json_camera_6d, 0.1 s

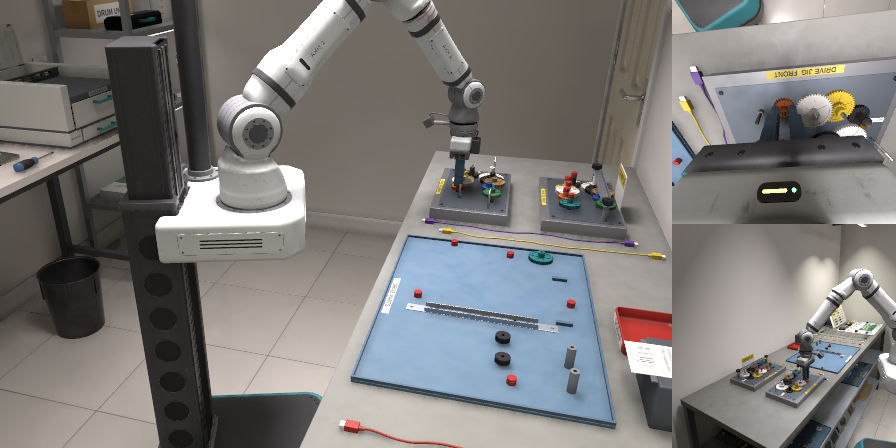R 313 -112 1551, 0 91 42, 28 -40 87, 13. Base. Camera 615, 0 -91 -42
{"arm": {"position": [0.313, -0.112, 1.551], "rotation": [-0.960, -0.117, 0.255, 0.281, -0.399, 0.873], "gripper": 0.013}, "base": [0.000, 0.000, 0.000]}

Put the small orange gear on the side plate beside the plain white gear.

{"arm": {"position": [0.313, -0.112, 1.551], "rotation": [-0.960, -0.119, 0.254, 0.280, -0.398, 0.873], "gripper": 0.027}, "base": [0.000, 0.000, 0.000]}
